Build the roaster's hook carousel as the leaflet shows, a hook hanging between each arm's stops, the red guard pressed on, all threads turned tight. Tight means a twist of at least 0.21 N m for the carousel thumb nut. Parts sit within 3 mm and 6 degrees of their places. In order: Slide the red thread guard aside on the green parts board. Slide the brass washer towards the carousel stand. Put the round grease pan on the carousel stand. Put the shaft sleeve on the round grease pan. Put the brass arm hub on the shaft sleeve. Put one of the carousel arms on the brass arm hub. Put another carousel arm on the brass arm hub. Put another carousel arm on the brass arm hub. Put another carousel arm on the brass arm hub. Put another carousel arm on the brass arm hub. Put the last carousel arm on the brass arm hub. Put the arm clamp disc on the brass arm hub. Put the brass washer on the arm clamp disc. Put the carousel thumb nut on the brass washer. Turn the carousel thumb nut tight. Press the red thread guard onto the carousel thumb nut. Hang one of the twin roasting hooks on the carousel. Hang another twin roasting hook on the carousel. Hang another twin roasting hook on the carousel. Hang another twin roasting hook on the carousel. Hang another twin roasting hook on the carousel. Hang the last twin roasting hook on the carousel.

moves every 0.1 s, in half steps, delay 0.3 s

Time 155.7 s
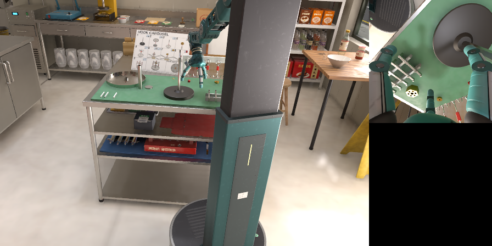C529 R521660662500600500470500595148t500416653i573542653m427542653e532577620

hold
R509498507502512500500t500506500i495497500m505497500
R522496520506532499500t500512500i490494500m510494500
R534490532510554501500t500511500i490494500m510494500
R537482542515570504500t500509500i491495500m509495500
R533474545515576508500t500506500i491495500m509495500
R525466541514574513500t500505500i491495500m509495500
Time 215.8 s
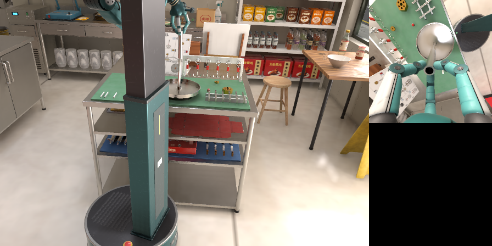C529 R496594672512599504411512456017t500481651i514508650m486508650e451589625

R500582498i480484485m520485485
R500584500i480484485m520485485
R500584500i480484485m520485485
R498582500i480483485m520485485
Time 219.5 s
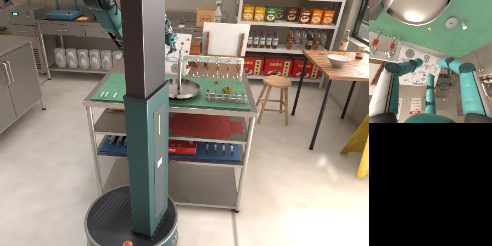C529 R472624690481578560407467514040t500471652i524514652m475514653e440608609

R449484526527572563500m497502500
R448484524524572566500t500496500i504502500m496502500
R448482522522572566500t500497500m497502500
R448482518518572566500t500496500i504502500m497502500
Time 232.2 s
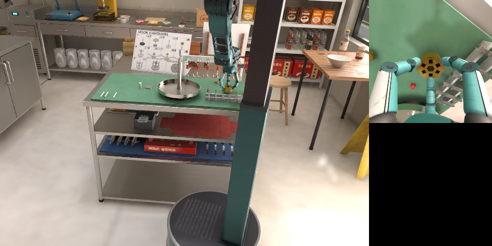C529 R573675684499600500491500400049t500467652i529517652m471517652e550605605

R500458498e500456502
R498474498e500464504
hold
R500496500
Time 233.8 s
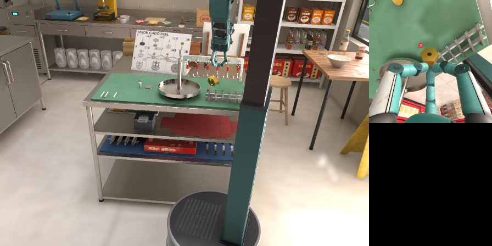C529 R549642682493599486532489406000t500489644i508504642m495503640e545589609

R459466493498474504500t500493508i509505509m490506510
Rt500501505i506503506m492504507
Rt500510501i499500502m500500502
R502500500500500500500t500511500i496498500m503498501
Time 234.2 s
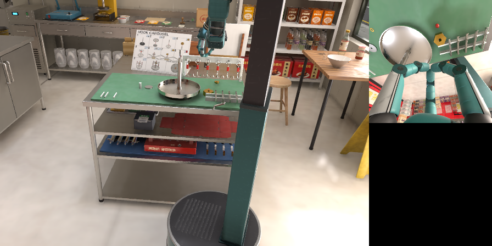C529 R530627679495598483565490425009t500485649i511506649m491505648e539587612

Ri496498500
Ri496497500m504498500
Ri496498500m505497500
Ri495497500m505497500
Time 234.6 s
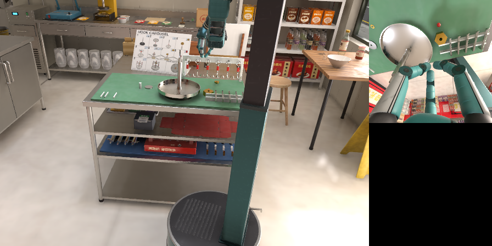C529 R530627679495598483566490426006t500493653i513507652m488507653e539586613

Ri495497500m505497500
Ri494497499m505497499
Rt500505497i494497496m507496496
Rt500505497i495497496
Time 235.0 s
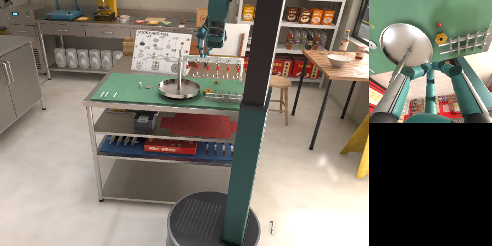C529 R530627679495598482566490426001t500494653i509505653m491505654e539586613

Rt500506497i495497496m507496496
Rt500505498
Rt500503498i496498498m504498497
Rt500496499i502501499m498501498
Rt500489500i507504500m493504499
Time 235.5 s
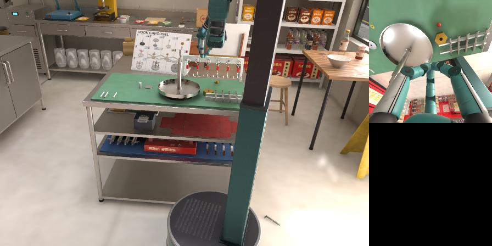C529 R530627679495598482566490425000t500494653i508505653m493504653e539586613

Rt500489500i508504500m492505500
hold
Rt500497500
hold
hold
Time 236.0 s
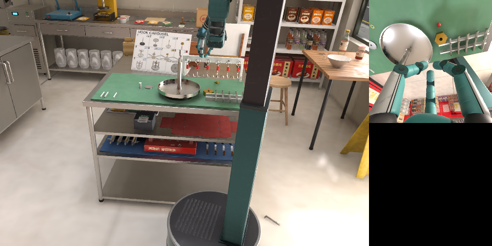C529 R530627679495598482566490426016t500484653i514508652m486508652e539586613

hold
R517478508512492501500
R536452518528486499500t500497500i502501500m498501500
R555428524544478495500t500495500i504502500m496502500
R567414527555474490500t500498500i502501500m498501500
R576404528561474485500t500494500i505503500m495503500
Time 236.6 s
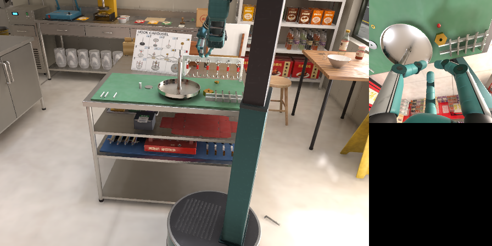C529 R530626679495598483567491426020t500482653i516509653m484509653e539587613

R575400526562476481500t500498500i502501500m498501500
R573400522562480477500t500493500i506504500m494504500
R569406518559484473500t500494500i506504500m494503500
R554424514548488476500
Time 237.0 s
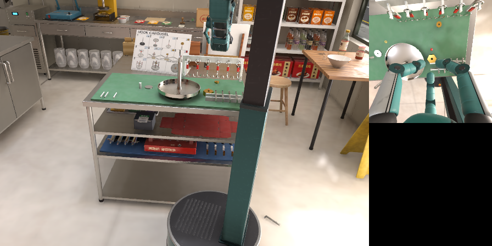C529 R545607687502597524580513441028t500477653i519511653m481511653e546589608

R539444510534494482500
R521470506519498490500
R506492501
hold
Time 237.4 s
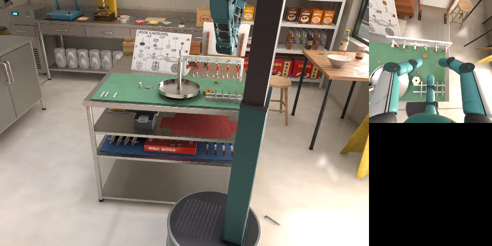C529 R560587692512577563589519460043t500470653i526515653m474515653e552591604

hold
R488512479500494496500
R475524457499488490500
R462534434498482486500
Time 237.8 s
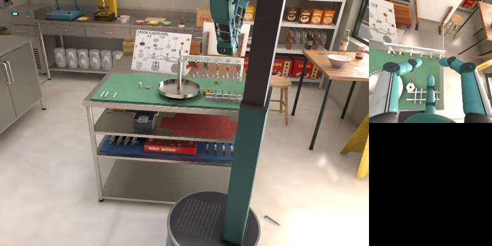C529 R563582693515571569591518462044t500470653i527515653m474515653e553592603

R453540421498478486500
R450544415496476484500
R452544417496478484500
R462536430497482488500
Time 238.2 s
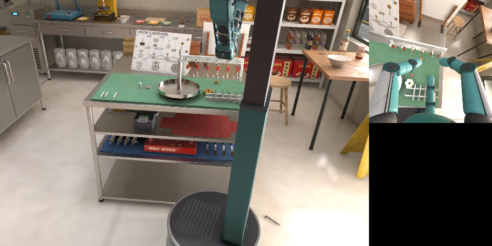C529 R558587684513570570594512470045t500470653i527515653m474515653e550597596

R472526449497486492500
R485514474498492496500
hold
hold
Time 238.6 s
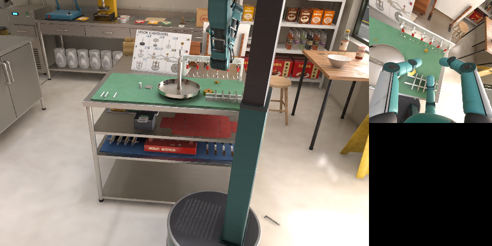C529 R548596667510570571599501485045t500470653i527515653m474515653e543604582

hold
R500500500
hold
R491508489494500503500
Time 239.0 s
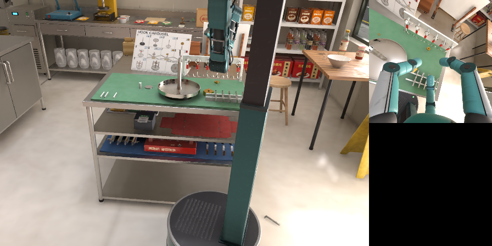C529 R546598664509570571599500488045t500470653i527515653m474515653e542605579

R475520473487504506500
R456534453477508509500
R440546434467510512500
R431552423461512512500
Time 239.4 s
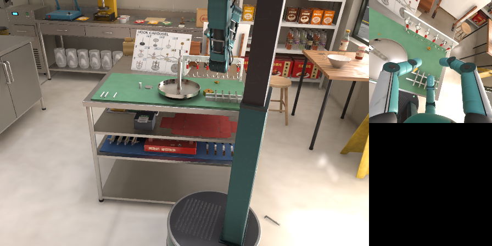C529 R545598663508572569599500488045t500470653i527515653m474515653e542605578

R430554419459512513500
R430554417459512513500
R432552417459512511500
R434550415459512509500
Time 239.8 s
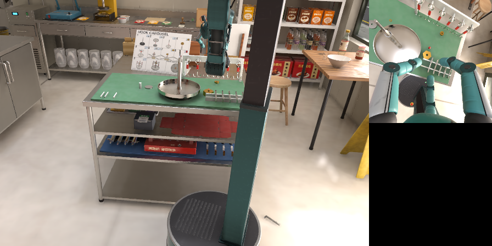C529 R533608649506586551598504480045t500470653i527515653m474515653e537607572

R436550415459512509500
R445544424465512508500
R457532438472508505500
R473520461480504502500
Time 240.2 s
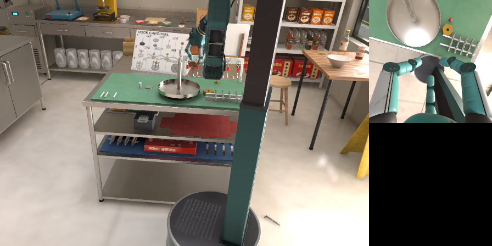C529 R518620630503598522595504470045t500470653i527515653m474515653e533608563

R488508485
R498502498
hold
hold
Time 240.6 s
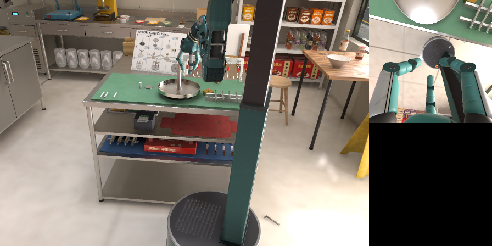C529 R508627616500600500593500463045t500470653i527515653m474515653e533609557

R508506513509484493500t500506500i495497500m506497500
R516514530520466484500t500512500i490494500m510494500
R521522546528450477500t500513500i489494500m511494500
R527526557531438470500t500506499i495497499m505497499
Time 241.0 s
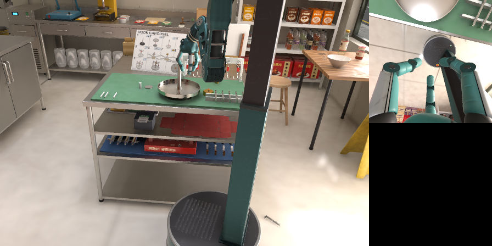C529 R508628616500600499593500463045t500470653i527515653m474515653e533609557

R529528561530432466500t500507497i491495496m510494496
R529526561528430465500t500502500i498499500m503498500
R529526561526430463500t500503499i496498498m504498498
R529526559522430463500t500509496i489494494m511494494
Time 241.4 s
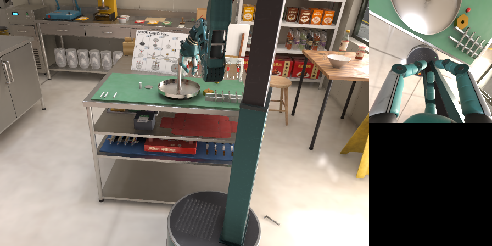C529 R513632625513597520599488496021t500482653i517510653m483510653e533609558

R527524557518430464500t500502501i498499501m502499501
R525524558516430462500t500500502
R525524558512430460500t500499503i502501504m498501504
R526522555508430461500t500503501i498499501m502499501
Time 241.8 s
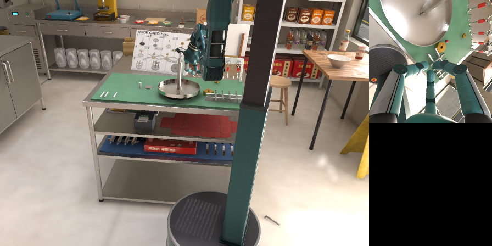C529 R520638639520586547582459540007t500488650i510506649m491505649e532609560

R526520553504426461500t500504500i496498500m504498500
R526518551497424460500t500505500i496498500m505497500
R528518553491420459500t500505500i496498500
R528516553487414459500i496497500m504498499
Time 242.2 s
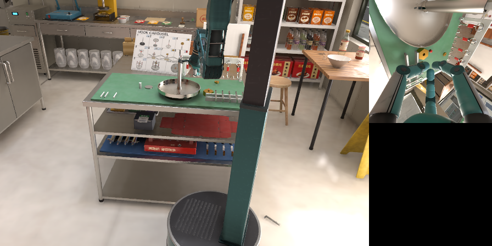C529 R525643652514576564537436568006t500489653i510506652m491505653e532608565

R530514551483412460500t500505497i495497497m506496496
R529512547479412460500t500506497i494496497m508495496
R529508541476414463500
R526504535474418465500
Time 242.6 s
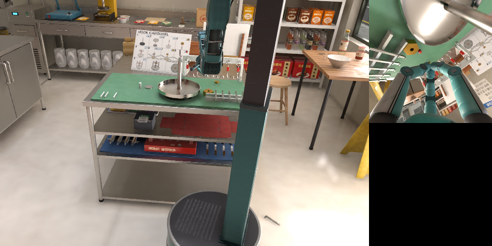C529 R531647664497578563472439574000t500492654i508504654m493504654e532606576

R521502528477432472500
R514502519482450480500
R507500509491472489500m507496496
Rt500505497
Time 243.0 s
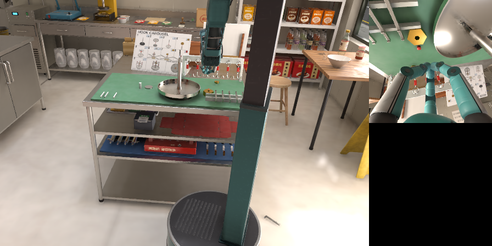C529 R537649673485590542418465545000t500493653i507504653m494504654e533601591

hold
Rm506496496
hold
hold
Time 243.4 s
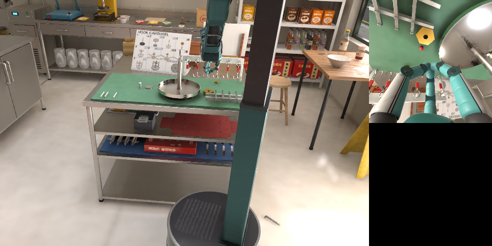C529 R540650675485594530406477526000t500493653i507504653m494504654e533598597

Ri494497497
R498500500
hold
hold
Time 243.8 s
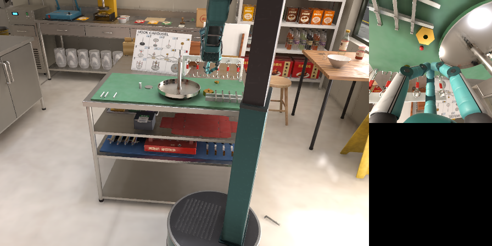C529 R540650675485594530407477527000t500492653i507504653m493504654e533598596

Rt500504498
Rm506497497
R500504500
R500516500e500516500
R500532500e500534500
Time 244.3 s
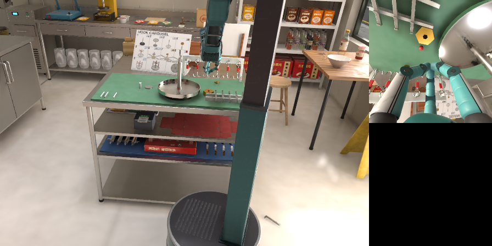C529 R539650675485594531407477527000t500492653i507504653m493504654e532598596

R500544500e500544500
R500552500e500544500
R500550500e500542500
R500544500e500542500
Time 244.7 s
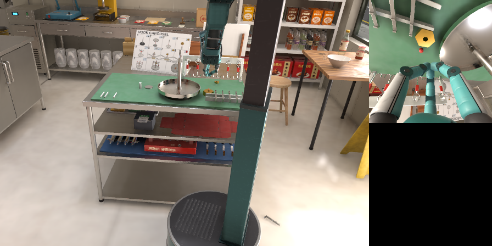C529 R539654675485594531407477527000t500492653i507504653m493504654e532602596

R500540500e500542500
R500538500m505497497e500542500
R500534500e500542500
R500524500e500536500
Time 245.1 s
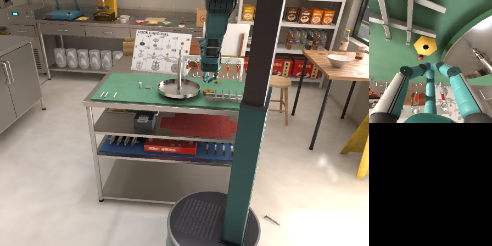C529 R539665675485594530407477527000t500492653i507504653m493504654e533611596

hold
hold
hold
hold
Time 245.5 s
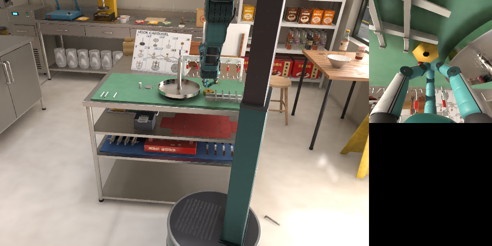C529 R539672675485594531407477527000t500492653i507504653m493504654e533620596

R501512494
R503520490
R505524487500498500500
R503522488t500503498
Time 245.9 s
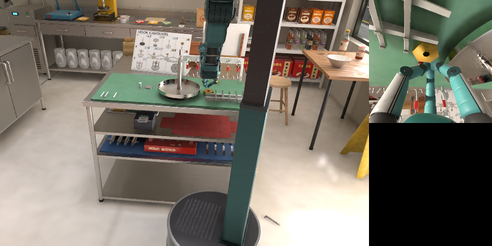C529 R539672675485594531407476527000t500492653i507504653m493504654e532620597

R501520490
R500516496
R502516498t500504497
Ri496498498m505497497
